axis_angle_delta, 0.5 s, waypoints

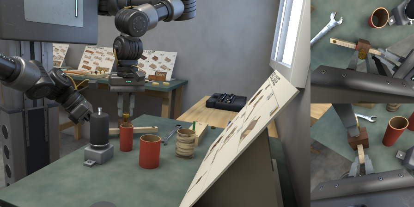R 368 25 32, 39 59 -71, 84 -55 1, 15. L 404 84 87, 0 0 -100, -51 -86 0, 23. Camera 967 -461 306, -61 76 -23, 77 64 6

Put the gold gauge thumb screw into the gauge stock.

right position: 0.0 0.0 0.0; gripper: 0.0
left position: 0.0 0.0 -1.0; rotation: -0.09 -0.76 0.65 0.4; gripper: 0.0
